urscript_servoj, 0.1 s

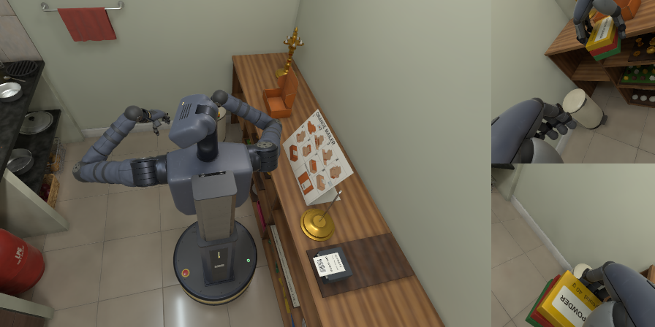R joints 62 27 -53 115 45 -96 46, 520 -50 192, 0 0 -100, 94 35 0, 53, tips 16 13 124, 21 81 126, 4 81 125, -12 81 122, -27 82 110. L joints 42 58 -29 131 69 -77 18, 458 189 202, 8 -6 -99, -78 62 -10, 69, tips 15 -5 124, 21 -89 126, 4 -90 125, -13 -90 122, -27 -91 108. Torso joints 628. Base. Camera -533 42 1186, 57 -18 -80, -21 -98 7
servoj([1.0793, 0.4647, -0.9285, 2.0082, 0.7783, -1.6770, 0.8042]) # right
rq_move(114) # right
set_thumb([0.016, 0.013, 0.124]) # right
set_index([0.021, 0.081, 0.126]) # right
set_middle([0.004, 0.081, 0.125]) # right
set_ring([-0.012, 0.081, 0.122]) # right
set_little([-0.027, 0.082, 0.110]) # right
servoj([0.7294, 1.0122, -0.5061, 2.2791, 1.1995, -1.3441, 0.3055]) # left
rq_move(71) # left
set_thumb([0.015, -0.005, 0.124]) # left
set_index([0.021, -0.089, 0.126]) # left
set_middle([0.004, -0.090, 0.125]) # left
set_ring([-0.013, -0.090, 0.122]) # left
set_little([-0.027, -0.091, 0.108]) # left
set_torso([0.628])
set_base([0.000, 0.000, 0.0000])

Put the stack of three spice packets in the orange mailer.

servoj([1.0803, 0.4649, -0.9280, 2.0127, 0.7783, -1.6802, 0.8067]) # right
rq_move(153) # right
set_thumb([0.016, 0.025, 0.123]) # right
set_index([0.021, 0.075, 0.125]) # right
set_middle([0.004, 0.078, 0.124]) # right
set_ring([-0.012, 0.079, 0.121]) # right
servoj([0.7280, 1.0147, -0.5041, 2.2834, 1.1999, -1.3435, 0.3077]) # left
rq_move(70) # left
set_thumb([0.015, -0.004, 0.124]) # left
set_middle([0.004, -0.089, 0.125]) # left
set_ring([-0.013, -0.089, 0.122]) # left
set_little([-0.027, -0.091, 0.109]) # left
set_base([0.052, 0.000, 0.0180])
